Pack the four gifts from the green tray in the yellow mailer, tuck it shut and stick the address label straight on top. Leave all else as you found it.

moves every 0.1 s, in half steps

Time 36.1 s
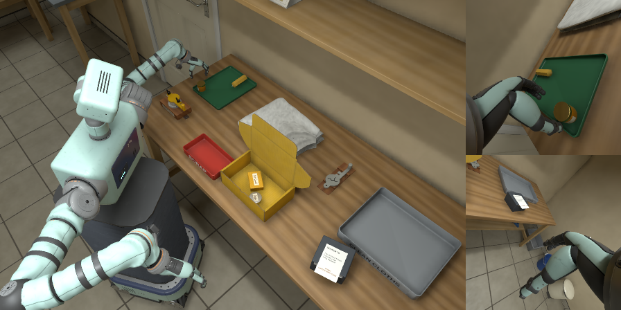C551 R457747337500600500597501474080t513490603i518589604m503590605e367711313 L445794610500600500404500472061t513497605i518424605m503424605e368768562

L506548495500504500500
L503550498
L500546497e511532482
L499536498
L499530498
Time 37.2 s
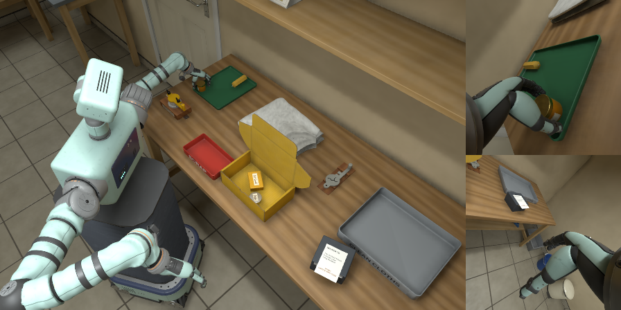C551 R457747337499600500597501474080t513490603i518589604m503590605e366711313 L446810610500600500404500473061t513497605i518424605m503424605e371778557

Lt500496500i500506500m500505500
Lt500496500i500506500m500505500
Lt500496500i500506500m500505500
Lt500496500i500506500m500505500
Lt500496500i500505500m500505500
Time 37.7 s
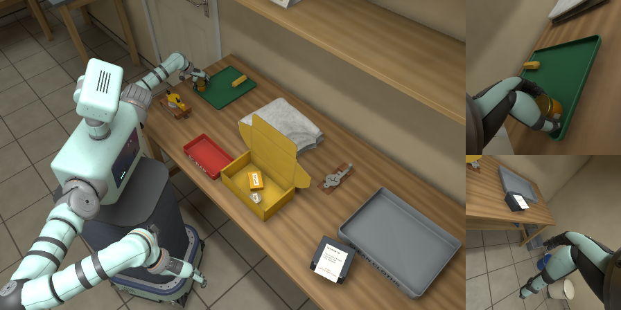C551 R457747337499600500597501474080t513490603i518589604m503590605e367711313 L446810610500600500404500473048t513493605i518433605m503431605e371778557

Lt500496500i500505500m500505500
Lt500496500i500505500m500505500
Lt500496500i500504500m500505500
Lt500496500i500504500m500505500
Lt500495500i500504500m500505500
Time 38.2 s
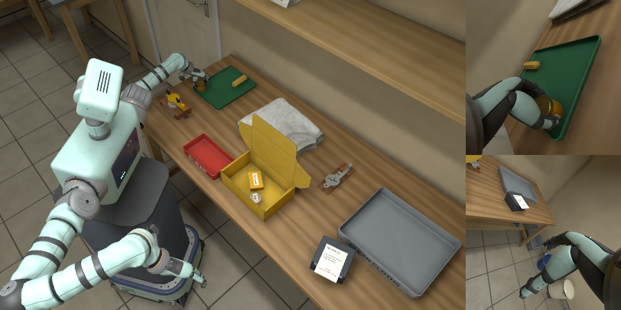C551 R457747337499600500597501474080t513490603i518589604m503590605e367711313 L446810610500600500404500473035t513487605i518440605m503439606e371778557

Lt500499500i501500500m500501500
Lt500494499i500502499m500501499
Lt500490498i500504499m500502499
L497494500t500488498i499506499m500503499
L499470498t500490499m500504499
L499444498t500493499
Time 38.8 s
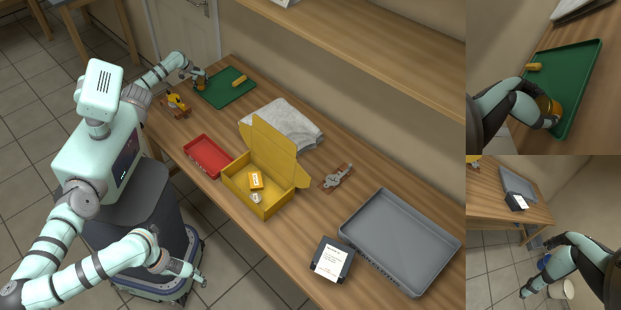C551 R457747337499600500597501474080t513490603i518589604m503590605e367711313 L446806610500600500404500473034t513485604i517440605m503439605e370777557

L499430496i500505499
L503426490499504498500t500491499i500506499m501505499e493466520
L511428472500508500500t501490499
L522434449500512500500t501489499i500507499
L531438425500518500500t501488498
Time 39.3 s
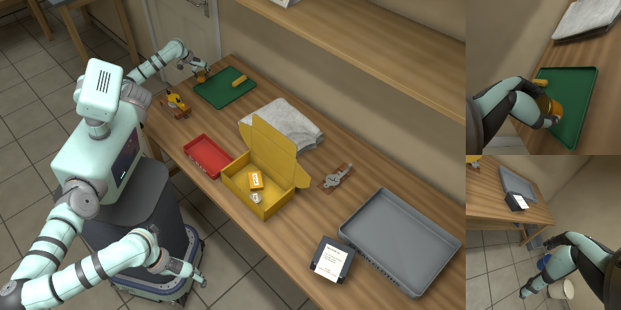C551 R457747337499600500597501474080t513490603i518589604m503590605e367711313 L449789603500600501402500479033t513486605i518441605m504439605e367767563

L538440407498524501500
L541440400498526501500e508466521
L541442398498526501500e518466524
L541442398498526501500
L542442399497526500500
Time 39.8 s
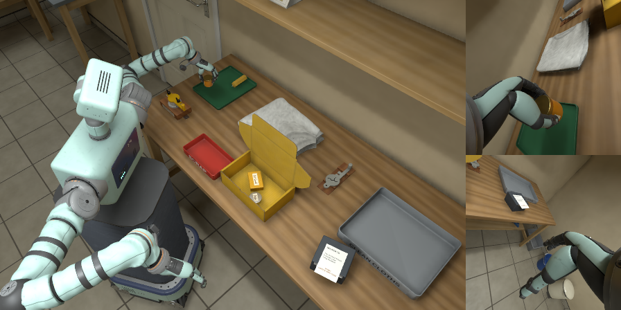C551 R457747337499600500597501474080t513490603i518589604m503590605e367711313 L461772573498600501400498504033t513485605i518441605m504439606e370756569

L542442399497526500500
L540446399500526500500
L533464396500532500500e554470522
L524492395497536500500e552494514
L510534406497540500500
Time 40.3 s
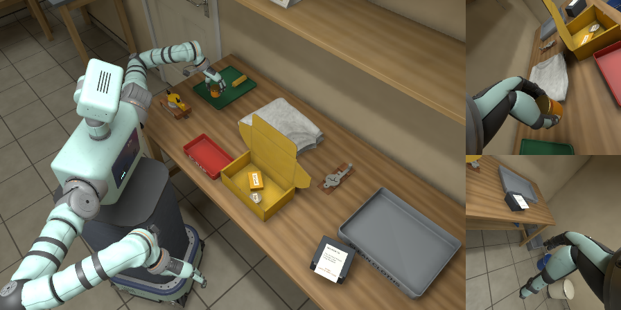C551 R457747337499600500597501474080t513490603i518589604m503590605e367711313 L470765545497600502406497533033t513485605i518441605m504439606e384746576

L499566414499540498500
L507556405498534497500
L522532392498526497500
L532516385497522500500e593490508
L535510382497520500500
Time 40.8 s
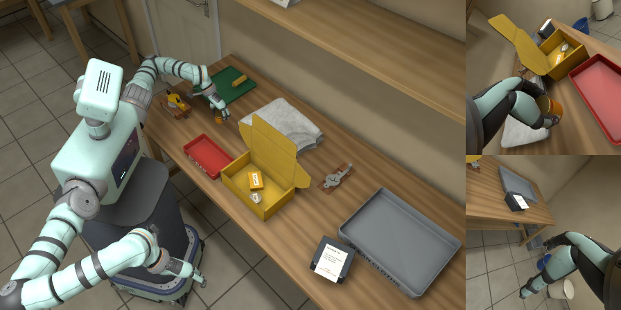C551 R457747337500600500597500474080t513490603i518589604m503590605e366711313 L475777517498600502418498558033t513485605i518441605m504439606e399749576

L537506381498518497500
L535506382498518497500e627444483
L533506389496518498500e623454471
L532504399496516498500t502489498i499507498m500505498e614498459
L534504398496516498500e614552439
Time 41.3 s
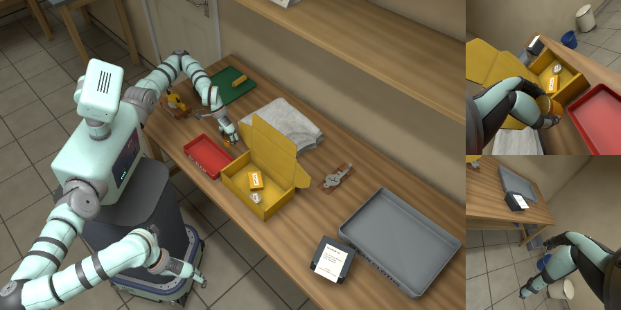C551 R457747337499600500597500474080t513490603i518589604m503590605e366711313 L484780486499600501428498570033t514486604i518441605m504439605e433739570

L536504387497518500500e617578419
L536504384499518498500
L533504389498516497500
L524504408498514497500
L517500433499512498500
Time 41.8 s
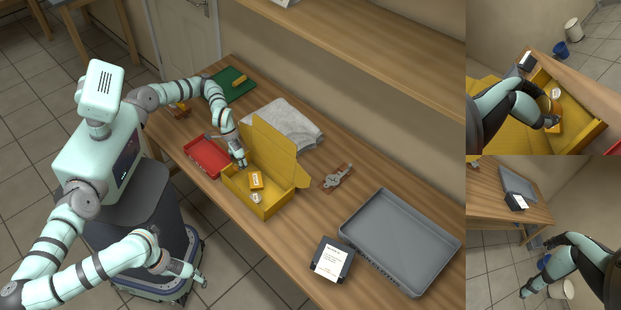C551 R457747337499600500597501474080t513490603i518589604m503590605e366711313 L492782460499600501439499579033t514486604i518441605m504440605e458755548

L510498463
L502498486
hold
L498496501
Lt499489498m500504499
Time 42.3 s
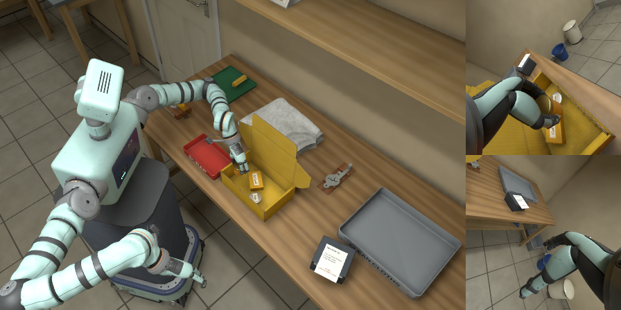C551 R457747337499600500597501474080t513490603i518589604m503590605e366711313 L493782455500600500441499581033t514486604i518441605m504440605e461756543

hold
L498504501
L498526501
L498546501
L498558501e479546498
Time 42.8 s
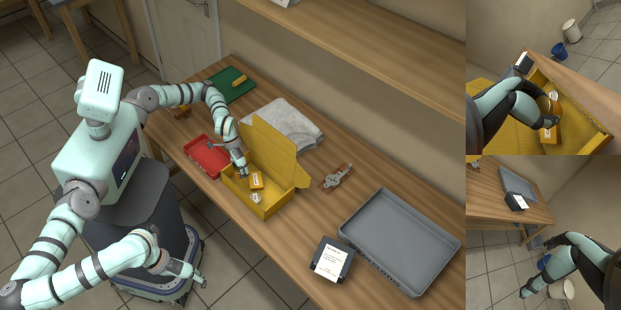C551 R457747337499600500597501474080t513490603i518589604m503590605e366711313 L494790455500600500441499581033t513486604i518441605m503439605e460760543

L500564503499500498500e475550496
L497564502
L497558502
L498546501
L498534501
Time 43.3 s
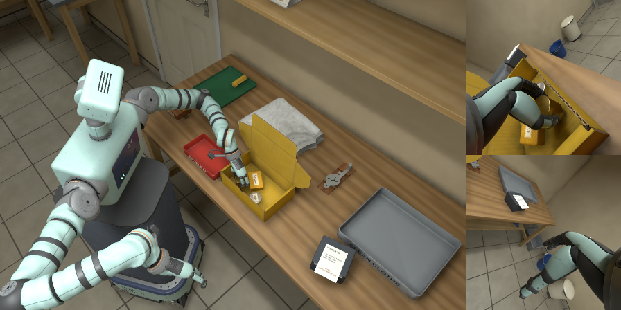C551 R457747337500600500597501474080t513490603i518589604m503590605e366711313 L494806455500600500441500581033t513486604i518441605m503439605e453771542

L498526501t501489499i500506499
L498522501t501492499i500504499m500503499
L498510501t501490499i500505499m500504499
Lt501489498i499506499
L498500501t501488498
hold
Lt501493499i500504499m500503499
L498500501t500498500i500501500m500501500
Lt500501500i500499500m500499500
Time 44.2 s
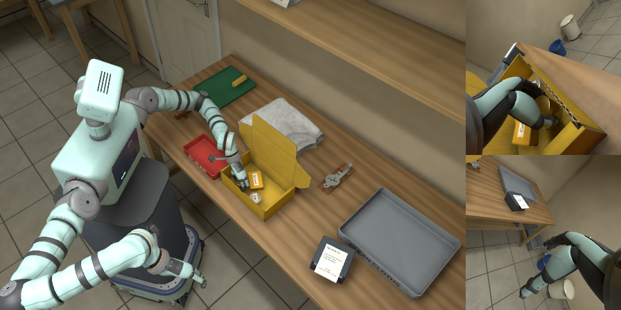C551 R457747337499600500597501474080t513490603i518589604m503590605e366711313 L494810455500600500441500581034t513487604i517441605m503439605e452774542

Lt500501500i500498500m500498500
Lt500502500i500498500m500498500
Lt500502500i500497500m500497500
Lt500506500i500491500m500492500
Li500491500m500492500
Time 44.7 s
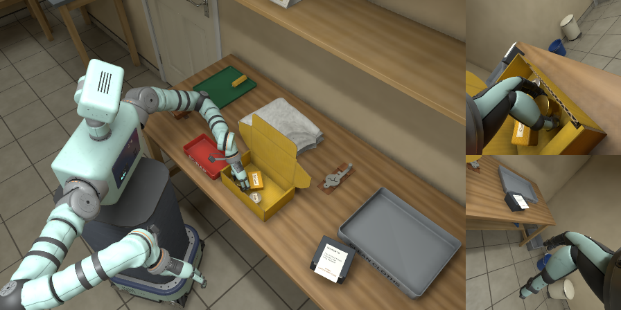C551 R457747337499600500597501474080t513490603i518589604m503590605e366711313 L494811455500600500441500581046t513491604i517434605m503433605e452774542

Lt500503500i500493500
hold
L498488501m501499500
L498458501
L498430501
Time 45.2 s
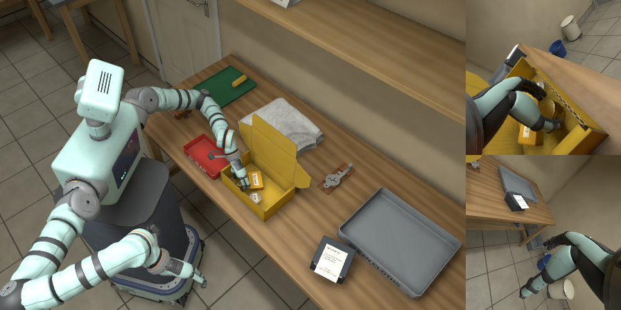C551 R457747337499600500597501474080t513490603i518589604m503590605e366711313 L494805455500600500441500581052t513493604i518429605m504429605e453772542

L498414504
L491408512500500503500
L476412535498496507500e502444536
L461424561494492509500
L447438586492490513500
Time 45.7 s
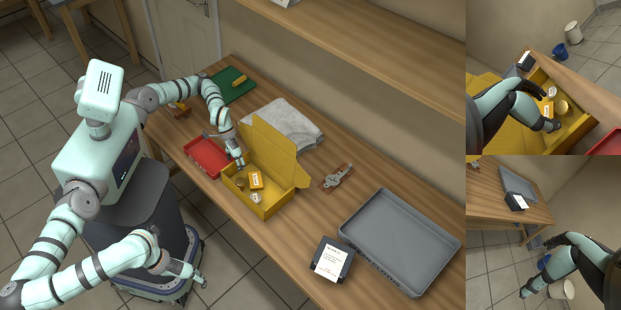C551 R457747337499600500597501474080t513490603i518589604m503590605e366711313 L487782465496600497438500578052t513493604i518429605m504429605e454756551

L442452600492488516500
L450464601494484512500e405414583
L460474597497482510500e398416568
L467484597502478506500e393458554
L476492605507470502500e395516536
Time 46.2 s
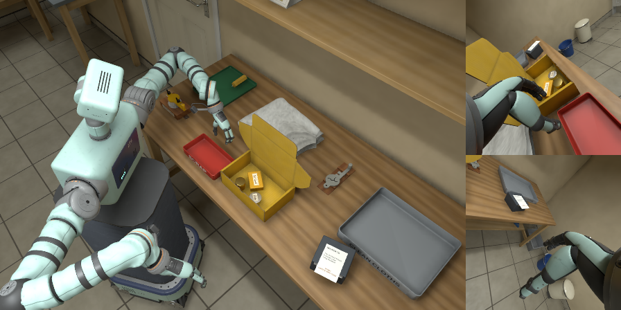C551 R457747337500600500597501474080t513490603i518589604m503590605e366711313 L476775492489599492425497566052t513493604i518429605m504429605e428737572

L483500619510464500500e392544525
L491510629513458498500
L495514631515454497500
L496514630515450497500
L493514625512448496500
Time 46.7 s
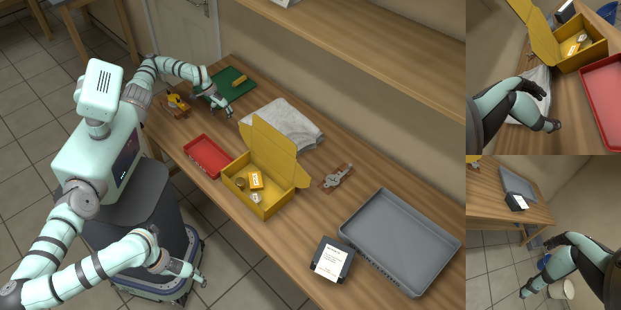C551 R457747337500600500597501474080t513490603i518589604m503590605e366711313 L475778526493600498404494529052t513493604i518429605m504429605e399748577

L491514619509446496500e427530489
L487512611508444494500
L487512604505442494500
L490510594504444492500
L495510588504444492500
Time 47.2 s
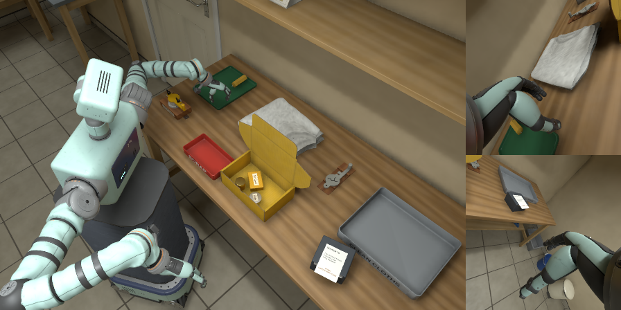C551 R457747337500600500597501474080t513490603i518589604m503590605e366711313 L473781554500600500403500477052t513493604i518429605m504429605e383754573

L503510578507444492500e494512495
L511508569510444493500e514510499
L516508565511444492500e522504503
L518508561512446489500
L517510560510446490500
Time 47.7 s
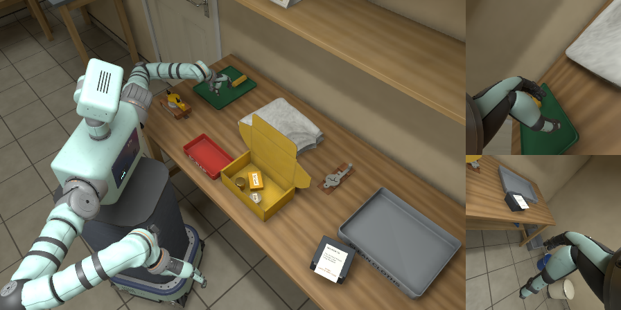C551 R457747337499600500597501474080t513490603i518589604m503590605e367711313 L478784572506599509427510432052t513493604i518429605m504429605e386757573

L518508561510444490500
L519508560511444492500
L521508559511446492500
L519508560513446491500
L518510559510446490500
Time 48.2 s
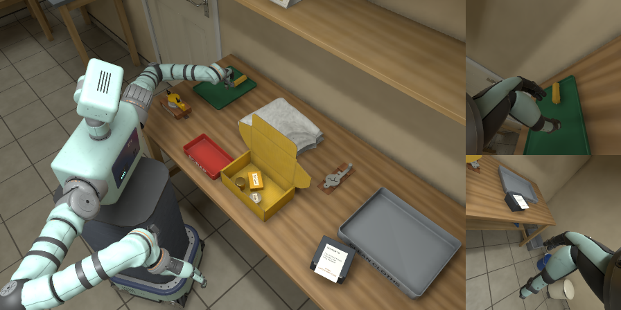C551 R457747337499600500597501474080t513490603i518589604m503590605e366711313 L484787588507598521471522407052t513493604i518429605m504429605e400758574

L519510560510446490500
L519508560511444492500
L518508559511444492500
L518510559511446492500
L519510560511446492500
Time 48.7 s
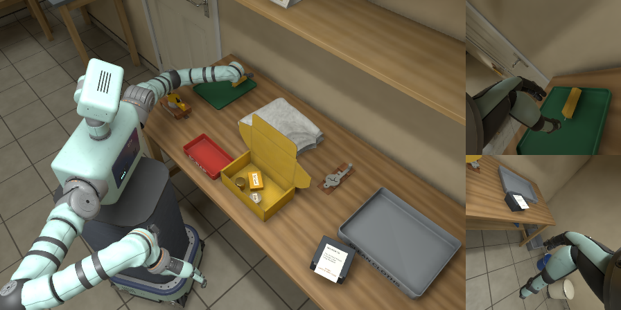C551 R457747337499600500597501474080t513490603i518589604m503590605e366711313 L490789603502595531518530406052t513493604i518429605m504429605e418764569

L521510559510446490500
L519510556510448490500
L517508550511454492500
L514504542511462494500
L508502531506472495500
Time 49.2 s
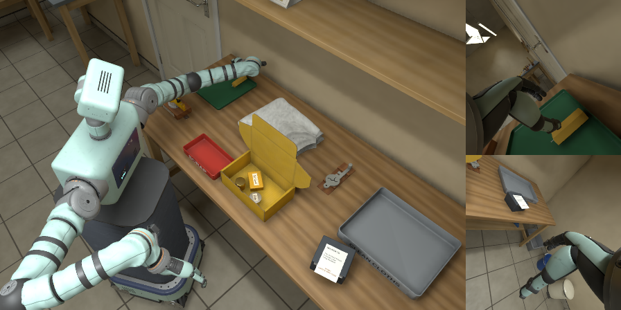C551 R457747337499600500597501474080t513490603i518589604m503590605e366711313 L496792619492592538561534429052t513493604i518429605m504429605e442761560

L501500519505482496500
hold
hold
hold
hold
hold
